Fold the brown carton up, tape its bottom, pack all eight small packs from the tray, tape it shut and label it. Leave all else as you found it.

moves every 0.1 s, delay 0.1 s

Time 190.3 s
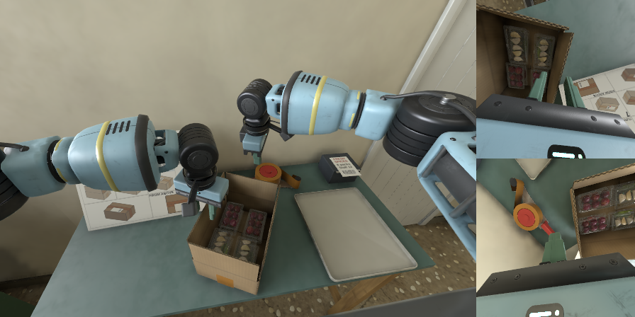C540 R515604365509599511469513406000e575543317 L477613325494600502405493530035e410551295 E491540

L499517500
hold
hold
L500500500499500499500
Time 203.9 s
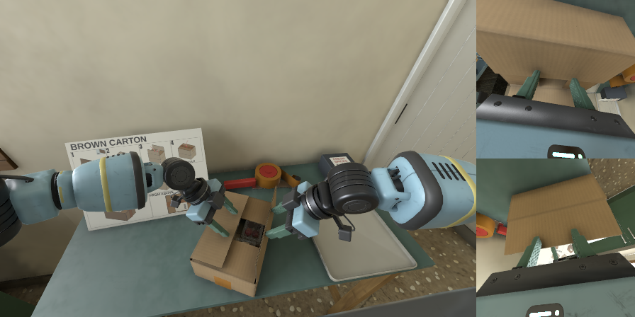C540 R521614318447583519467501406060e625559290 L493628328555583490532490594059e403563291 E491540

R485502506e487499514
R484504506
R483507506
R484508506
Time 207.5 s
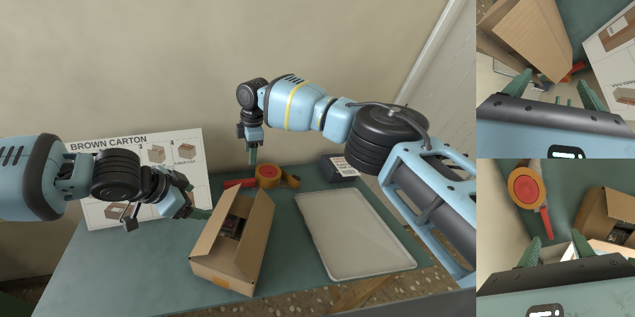C540 R510608377500600499515499401060e560549318 L473605330544581538439496579090e382541277 E491540

R501501501 L486498500498476499500e497501498
L485499500498476499500e499500499
L485499500498476499500e500501500
L485498499498476499500e501502501
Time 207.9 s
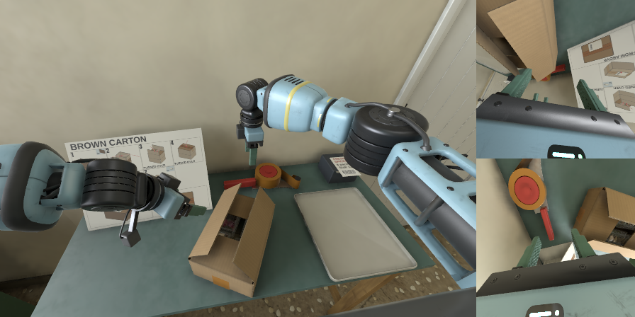C540 R510609377500600500515500401060e560549318 L466604330529581550415499552090e380541276 E491540

L488500499498482499500e501502502
L495500499499491499500e501501501
L499500500500498500500e501500500
Le501499500
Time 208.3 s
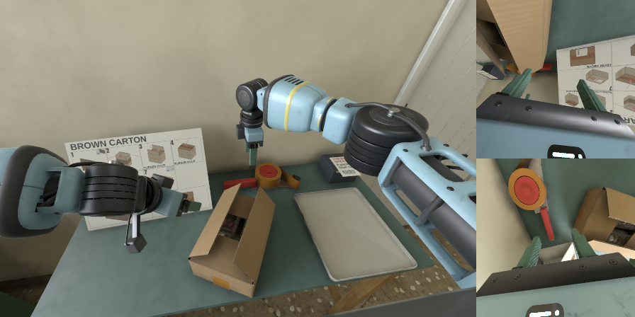C540 R510609377501600500515500401060e560549318 L462603330519582554405501532090e381542277 E491540

hold
B504499500
B515497501
B527496501
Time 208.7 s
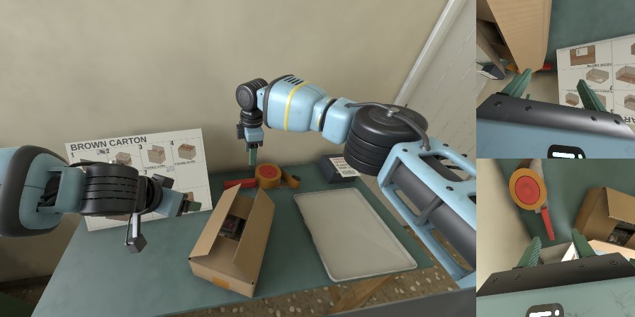C540 R510608378501600500515500401060e560549319 L462603330519582555406500533090e381542277 E491540

B529495501
B519497500
hold
hold
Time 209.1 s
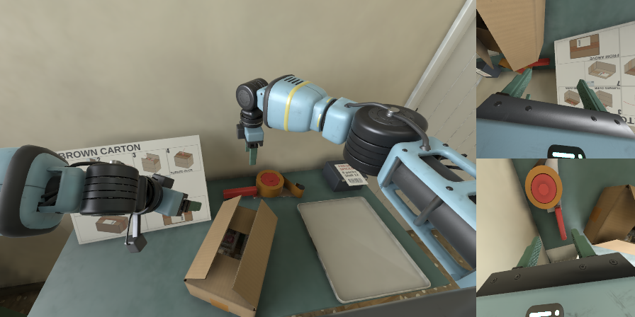C541 R510610376501600499515499401060e560549315 L462604329519582553406501533090e381542273 E491540

hold
hold
hold
hold
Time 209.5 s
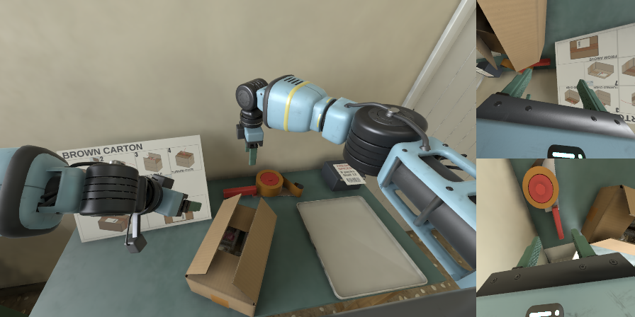C540 R510609377501600500515500401060e560549318 L462604330519582554406500533090e381542277 E491540

hold
hold
hold
R500505501
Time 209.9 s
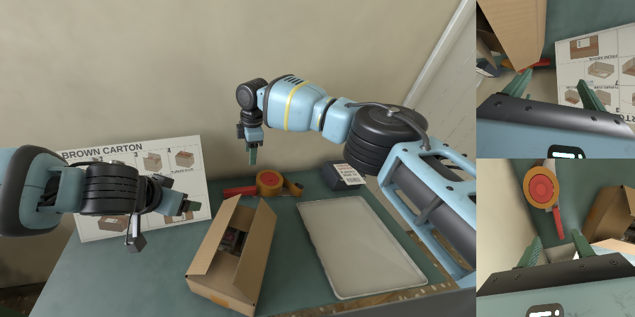C540 R510609377500600500515500401060e560549319 L462604330519582554406500533090e381542277 E491540

R501524499
R501545497
R501556497
R501556498
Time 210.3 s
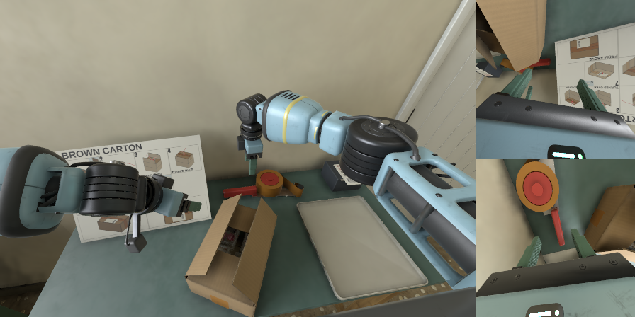C540 R511619377501600500515500401060e560554318 L462604330519582554406500533090e381542277 E491540

R501552498e491526496
R500548498e488523495
R500542499
R500538499 L500500500
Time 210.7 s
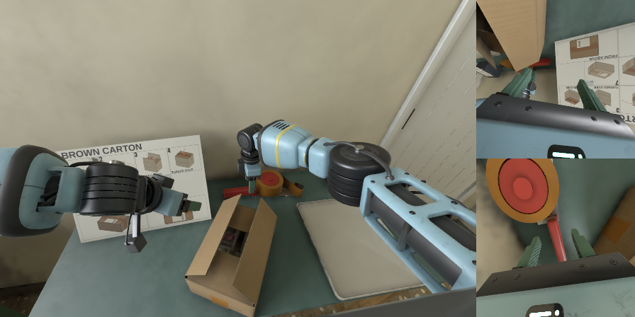C540 R511645375500600500515500401060e556566316 L462604330519582554406500533090e381542277 E491540

R500529501
R500521501500500500460
R500510500500500500460
R500503500500500500460
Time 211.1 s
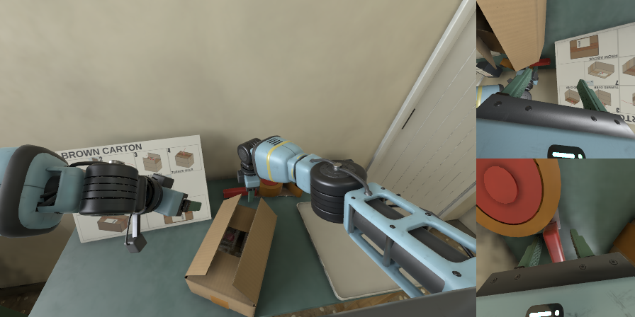C540 R511656375500600499515499401049e548575313 L462604330519582554406500533090e381542277 E491540

R501500500500500500460
R500500500500500500473
hold
R500499500
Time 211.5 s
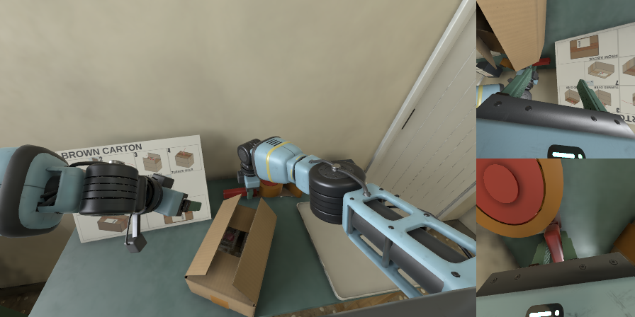C540 R511656376500600499515499401022e547575313 L462604330519582554406500533090e381542277 E491540

R500492500
R500482500
R501468501
R500458500
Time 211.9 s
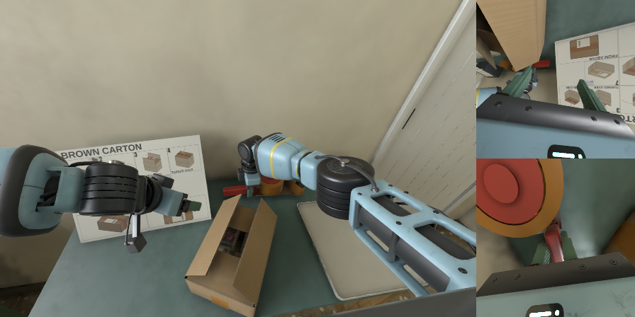C540 R511651375499600499515499401022e551573314 L462603330519582554406500533090e381542276 E491540

R500452500e518470508
R500449500e515469506
R500448500e512471504
R500447500e508471503
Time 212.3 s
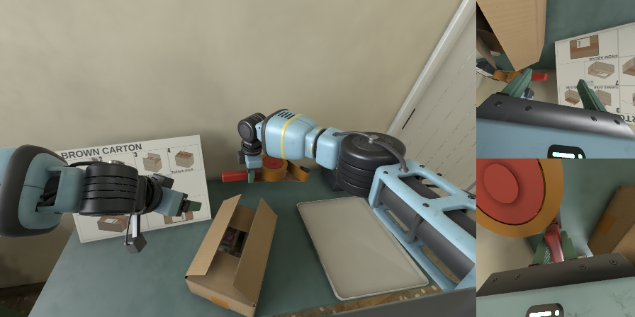C540 R511630375499600500515500401022e559562317 L462603330519582554406500533090e381542276 E491540

R500448500e505472501
R499451500e503474500
R499469499e501484500
Re500495500
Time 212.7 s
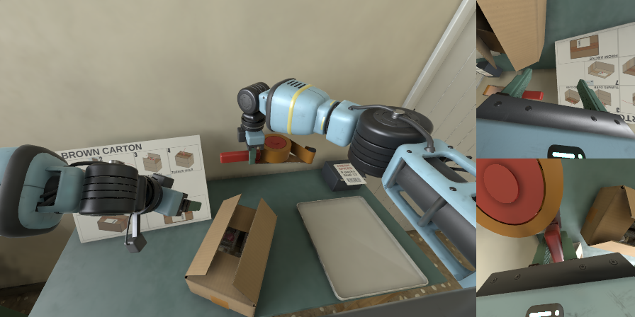C540 R511609376499600500515500401022e562550318 L462603330519582554406500533090e381542276 E491540

R501499500
R501499501501500499500
hold
B499500500
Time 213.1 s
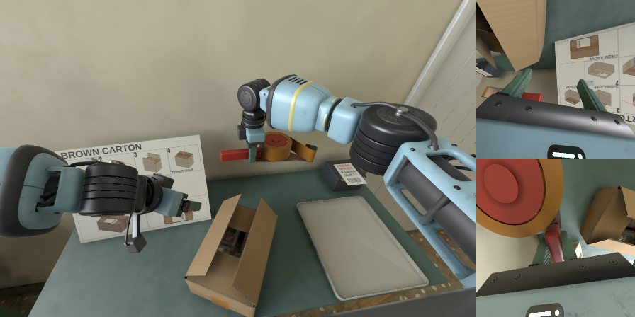C540 R511609375500600499515500401022e563549318 L462603329519582554406500533090e381542276 E491540

B493496500
B482489500
B469481499
B459475499
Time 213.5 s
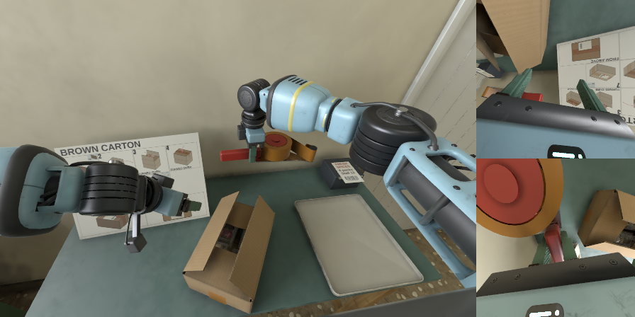C541 R511609375500600499515499401022e563549318 L463604329520582554406501533090e381542276 E492540

B453471499
B451470499
B452472499
R499499501 B458475500
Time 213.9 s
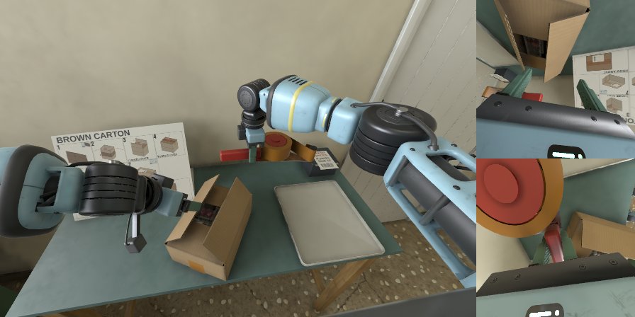C540 R511608375499600500515500401022e563549319 L462603330519582554406500533090e380542277 E491540

R499498500501500498500 B467480500
B478487500
B491494499
hold
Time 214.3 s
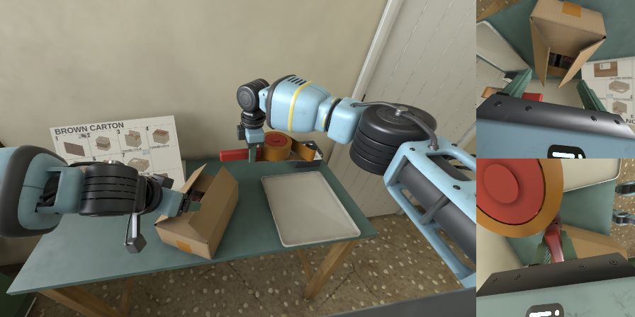C540 R510608376500600501515501401022e561549320 L462603330519582555406500533090e379542278 E491540

hold
hold
hold
hold
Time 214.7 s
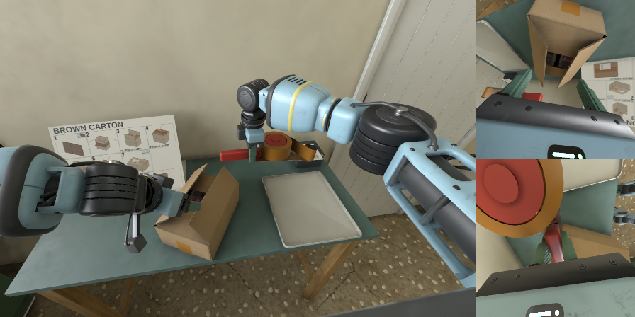C541 R511609375500600500515500401022e563548318 L462604329519582554406500533090e381542276 E491540

hold
hold
hold
hold
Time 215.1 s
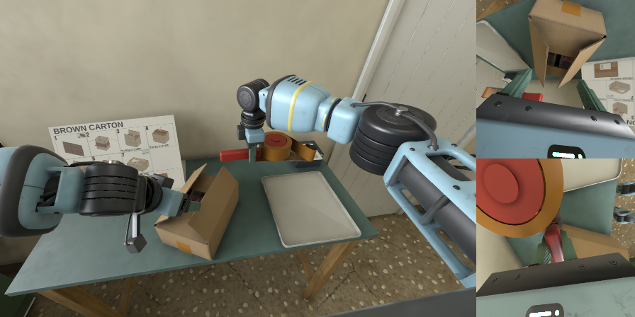C540 R511609375500600500515500401022e563548318 L462604329519582554406500533090e381542276 E491540

R498490503501502509500
R495482508502505519500
R495478510503506523500
R495478509503506523500
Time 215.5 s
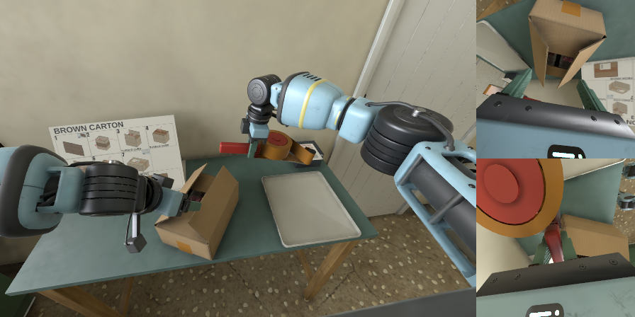C540 R510605377486599501511503401022e569549318 L462603330519582554406500533090e381542276 E491540

R495477509503506523500
R495476510503505522500
R495476510503505522500e523509495
R495475510503506523500e522510494 L500502499
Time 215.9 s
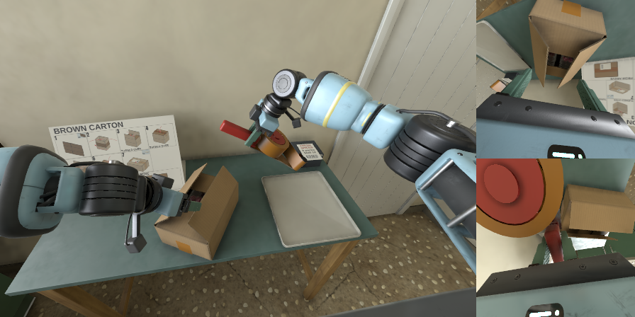C540 R507594382449585509499509400022e581553316 L462603329519582554406500533090e381542276 E491540

R496476509502506523500e519513493 L499515497
R497474509503505523500e516514493 L499528496
R497476510503505522500e514516494 L499532497
R497474510502506523500e511518494 L499528499500500500480
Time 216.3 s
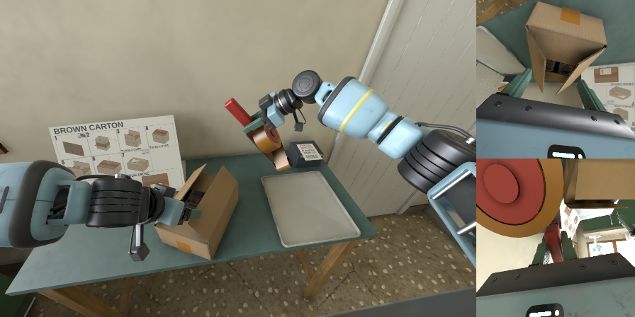C540 R505584386423561517487510401022e589559314 L462612329519582554406500533090e381546277 E491540

R497473510502506524500e508520494 L500524499
R497471511503506525500e504522493 L501520500500500500466
R495476511503506525500e498525494 L501520500
R493478512503506524500e492526496 L500518500
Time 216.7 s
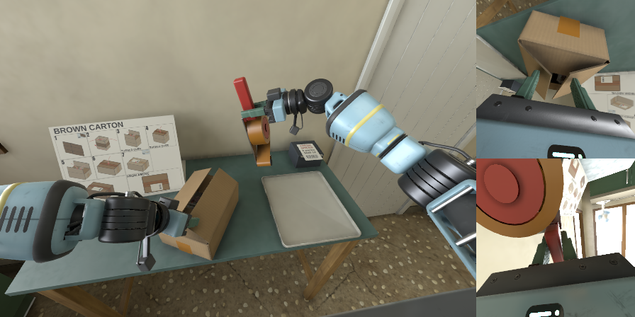C540 R503572391408528526475506403022e592567311 L462622329519582554406500533056e381552278 E491540

R489485511502505519500e486523498 L499516500
R483496509501504514500e481519500 L499516501
R474507508501502508500e475514502 L500516501
R467519507500501503500e468512504 L500515501
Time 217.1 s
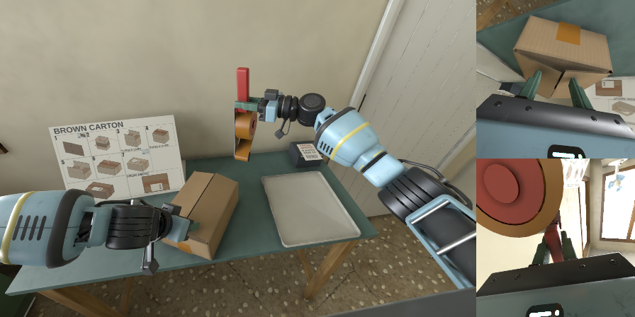C540 R497568396406502533467501406022e587578310 L462627329519582554406500533055e382556278 E491540

R463527506500500501500e465512503 L500512501
R465531504e465511501
R475538499e475515496
R487540495e486518492
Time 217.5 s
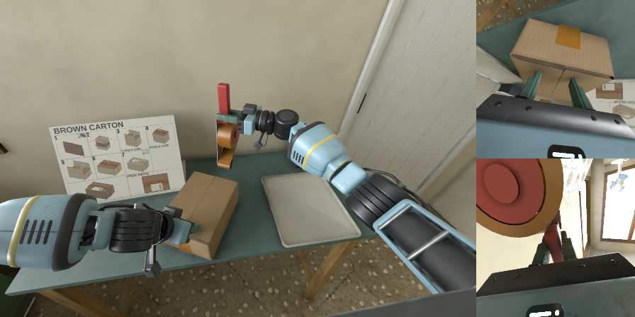C540 R482580397406500533467501406022e571583311 L462629329519582554406500533055e383558279 E491540

R495535492e494518491
R496523491e499514492
R495512489e505510493
R495505487e509509494
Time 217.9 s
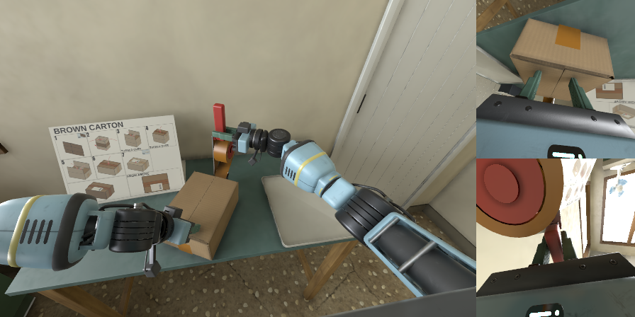C540 R480593394406501533467501406022e567590308 L462630329519582554406500533055e383558279 E491540

R496500487500500501500e510507495
R496499488
R497499493
hold
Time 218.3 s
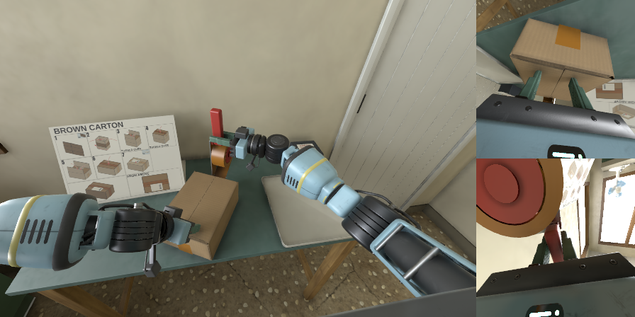C540 R478594389406500534466503406022e571594306 L462630329519582554406500533055e383558279 E491540

hold
R499496498
R498493497
R498488498
R498485499
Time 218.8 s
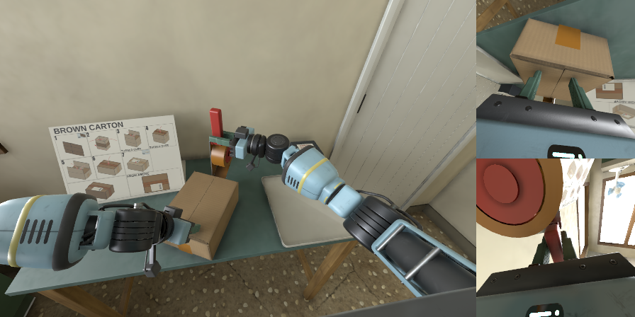C540 R478593388406500534466504406022e572594305 L462630329519582554406500533055e383558279 E491540

R499483499
R499484498
R498484498
R498483499
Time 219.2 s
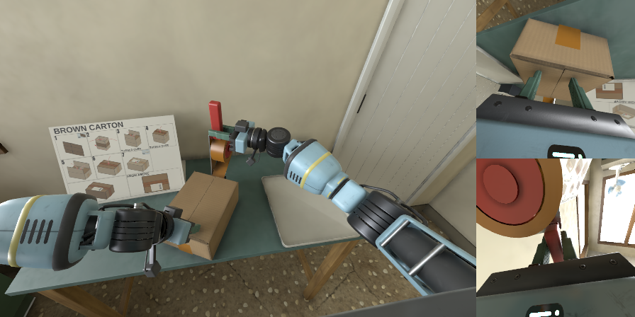C540 R478588388406500534466503406022e574591307 L462630329519582554406500533055e383558279 E491540

R499483499
R498484498
R497491495e507494502
R497497491e508498500
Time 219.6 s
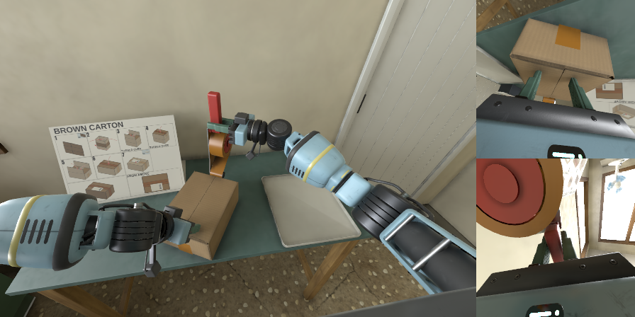C540 R477580388406500533467501406022e576587308 L462630329519582554406500533055e383558279 E491540

R496501488501500500500e508502497
R495503486502500499500e507503496
R497503491e505503498
Re502502499
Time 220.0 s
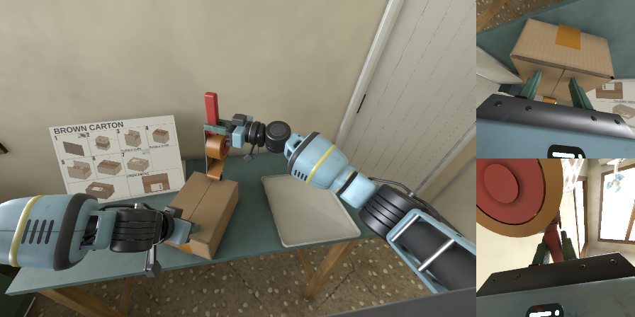C540 R475580383406500533467501406022e579587308 L462630329519582555406499533055e383558279 E491540

hold
hold
R497503495
R495504488
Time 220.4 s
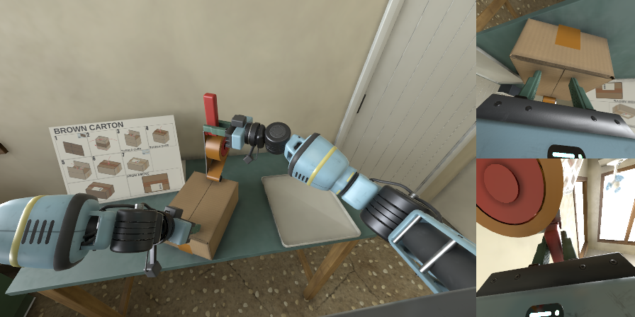C540 R475580382406500534466502406022e580588308 L462630329518582555406499533055e383558279 E491540

R494504484
R493504483
R493504482e509498499
R493504482e509496499 L499502501499502499500
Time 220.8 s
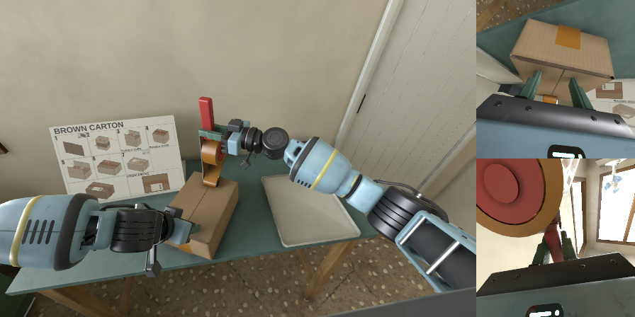C540 R473580376406500534466502406022e583587307 L462630329518582555406499533055e383558279 E491540

R494504483e508495500 L496492502499509499500
R493504482e508494501 L492482505500518500460
R493504483e507492502 L490483510500523500460
R494504484501499499500e505492502 L490491514500525500460
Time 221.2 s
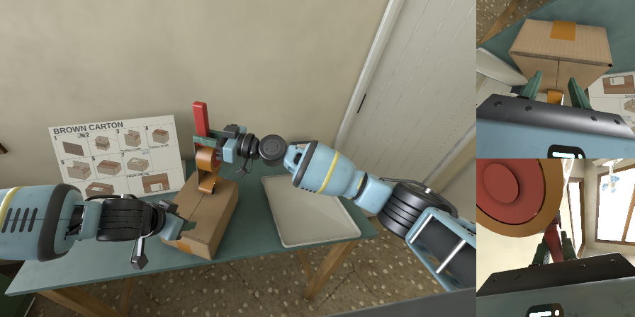C540 R470580368406500534466501406022e587585307 L461626330526582551411500546052e380553276 E491540

R496504488e504492502 L492496515500522500463e502472500
R497504491501500499500e503493502 L493499513500518500500e506475504
R497504491e503493502 L493500512500517500500
R496504491501500499500e502492502 L492500512501516500500
